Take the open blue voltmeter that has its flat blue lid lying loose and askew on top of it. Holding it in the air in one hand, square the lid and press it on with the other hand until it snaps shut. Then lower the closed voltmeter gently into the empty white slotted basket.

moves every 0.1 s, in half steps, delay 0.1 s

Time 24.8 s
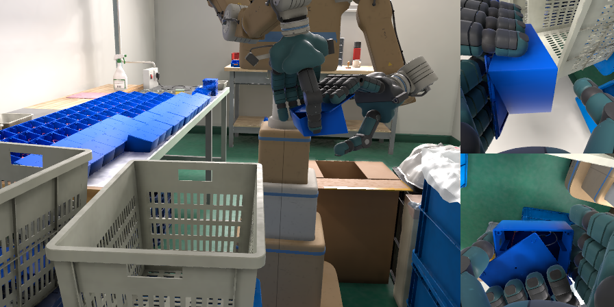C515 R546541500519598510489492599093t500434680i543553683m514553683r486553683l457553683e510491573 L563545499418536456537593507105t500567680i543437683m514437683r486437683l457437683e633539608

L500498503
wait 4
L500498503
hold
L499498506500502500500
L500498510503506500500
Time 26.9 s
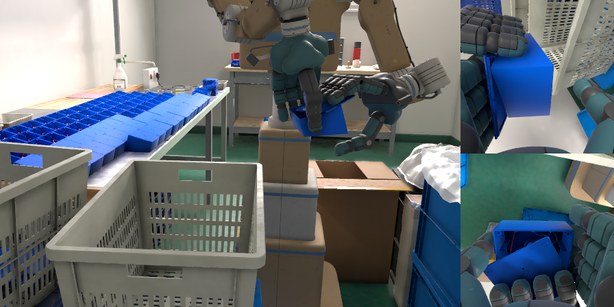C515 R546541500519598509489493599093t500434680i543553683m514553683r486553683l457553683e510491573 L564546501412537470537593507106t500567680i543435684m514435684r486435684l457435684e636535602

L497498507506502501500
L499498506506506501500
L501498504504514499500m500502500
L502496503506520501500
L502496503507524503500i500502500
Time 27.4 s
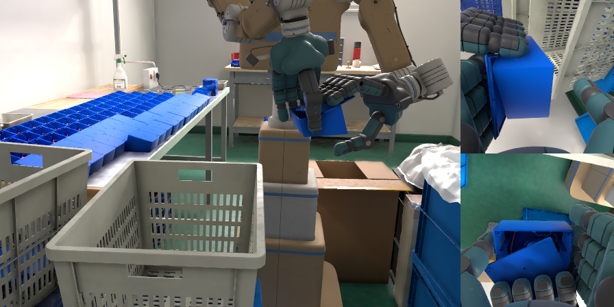C515 R546541500518598510489492599093t500434680i543553683m514553683r486553683l457553683e510491573 L564546501411537475536593509106t500567680i543436684m514436684r486436684l457436684e636533600

L502496503508524501500m500503500
L500496503508524501500i500503500
L500496503507524500500r500501500l500501500
L498498501507524500500
L497498500508524501500r500501500l500501500
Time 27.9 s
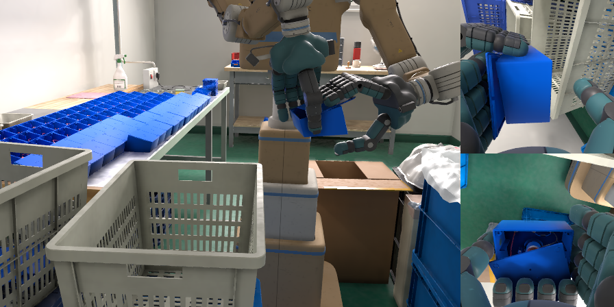C515 R546541500518598510489492599093t500434680i543553683m514553683r486553683l457553683e510491573 L565545502407536498536593508105t500567680i543436683m514436683r486436683l457436683e634525587

L494498499507524503500
L494498499506524501500
L496498501507522500500
L497496502506516498500
L496496505503510498500r500502500
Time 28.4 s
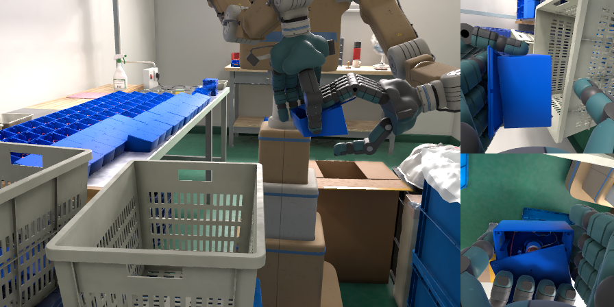C515 R546541500518598509489493599093t500434680i543553683m514553683r486553683l457553683e510491573 L565546500408532521534594507105t500567680i543436683m514436683r486436683l457436683e626511570

hold
Li500503501l500502500
Lm500503501
hold
L497490510500500500500
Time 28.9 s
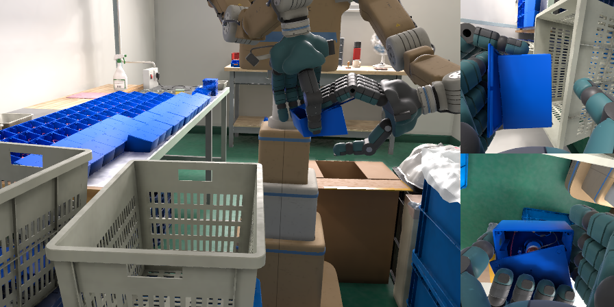C515 R546542500518598510489492599093t500434680i543553683m514553683r486553683l457553683e510491573 L564546500409532526535594507105t500567680i543436684m514436684r486436684l457436684e623506566

L495486506499500498500l500501500
L496486505498494497500
L497488507495486496500r500499500l500499500
L503492510493478497500i500499500m500499500
L504492512490472497500
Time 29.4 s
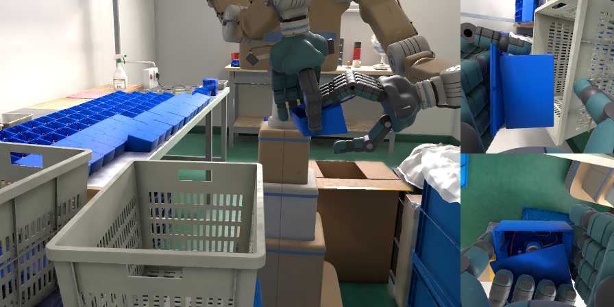C515 R545541500519598510489492599093t500434680i543553683m514553683r486553683l457553683e510491573 L564544500408535519537593507104t500567680i543438684m514438684r486438684l457438684e626511570

L502492513490466497500
L501492512489464498500
L501492512488462497500
L501492512488462497500
L502494513488464497500
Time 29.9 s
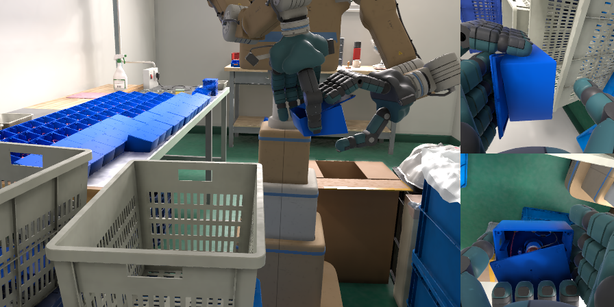C515 R545541500519598510489492599093t500434680i543553683m514553683r486553683l457553683e510491573 L565543502409540485539592510104t500567680i543437684m514437684r486437684l457437684e636528591

L501498512490470497500
L501500509494478499500
L501502504496488501500
L501504504
hold
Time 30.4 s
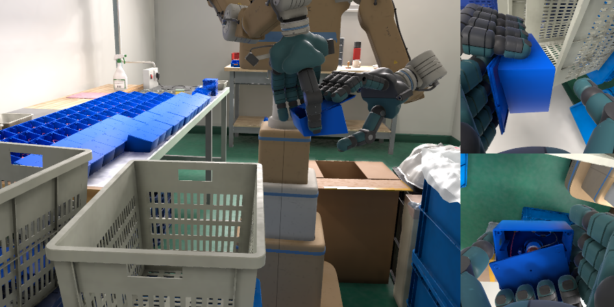C515 R546541500519598510489492599093t500434680i543553683m514553683r486553683l457553683e510491573 L566544503415540464538592512105t500567680i543437684m514437684r486437684l457437684e637536606

hold
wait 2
L500498503
hold
L501498502502504499500
L503496500503510500500r500500499l500500499
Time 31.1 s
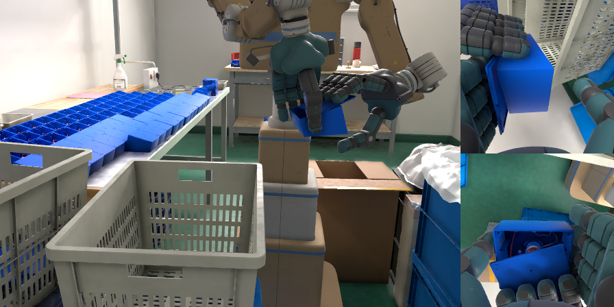C515 R546541500519598510489492599093t500434680i543553683m514553683r486553683l457553683e510491573 L566545503415540465538592512105t500567680i543436684m514436684r486436684l457436684e637537607

L506496498506516501500m500501499
L505496497506518501500r500501499
L502498496507520503500i500501500
L498500497507520503500l500501500
L492500496507518500500
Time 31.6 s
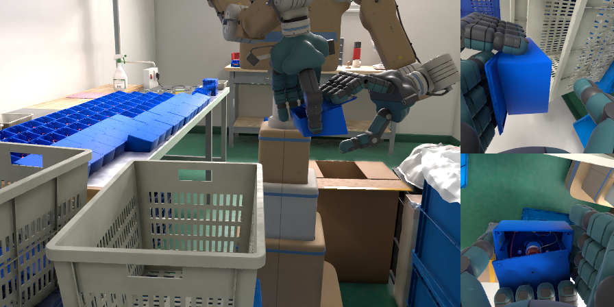C515 R546541500518598510489492599093t500434680i543553683m514553683r486553683l457553683e510491573 L568545502410539481538592510106t500567680i543435683m514435683r486435683l457435683e639532598

L488500497507516500500m500502500r500502500l500502500
L489500498504514499500
L493500500503510500500i500502501
Lm500502501
L497498502r500502501l500502501
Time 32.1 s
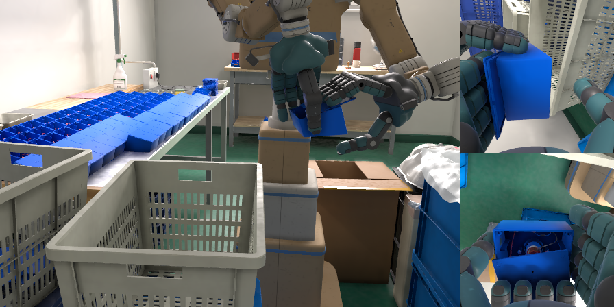C515 R545542500518598510489492599093t500434680i543553683m514553683r486553683l457553683e510491573 L566545501408538494538592509106t500567680i543436683m514436683r486436683l457436683e635526589

Lm500502501
hold
L497498502500500497500r500502500l500502500
L498498501502502499500m500502500
L501498502502506499500
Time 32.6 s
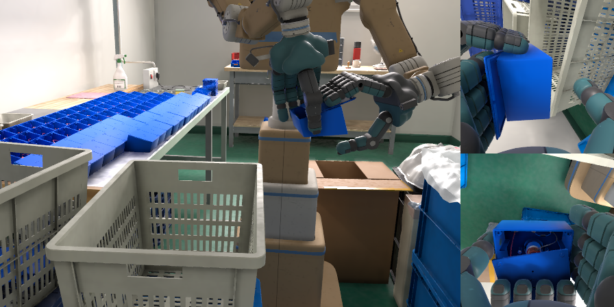C515 R546541500518598510489492599093t500434680i543553683m514553683r486553683l457553683e510491573 L566545501408539495538592509105t500567680i543436684m514436684r486436684l457436684e635526588

L501498502504510499500r500502500l500502500
L501498502504514499500m500502500
L501498502504514499500i500502500
L500498500504512499500
L498498501503510500500
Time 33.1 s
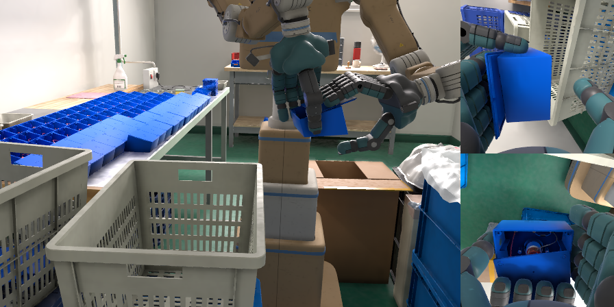C515 R546542500518598510489492599093t500434680i543553683m514553683r486553683l457553683e510491573 L566545501408538506538592508105t500567680i543436684m514436684r486436684l457436684e633522582

L500498503503508500500r500502500
Lm500502500
L498498504
hold
hold
hold
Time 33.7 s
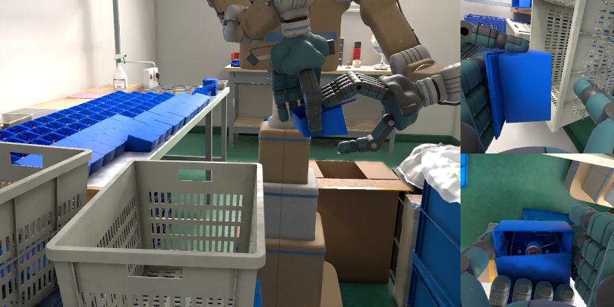C515 R546541500518598510489492599093t500434680i543553683m514553683r486553683l457553683e510491573 L566545501408537511538592508105t500567680i543436684m514436684r486436684l457436684e631518578

L494498502500502497500
L490500503502504499500
L484502502502506499500
L481504501
L478504501502502499500
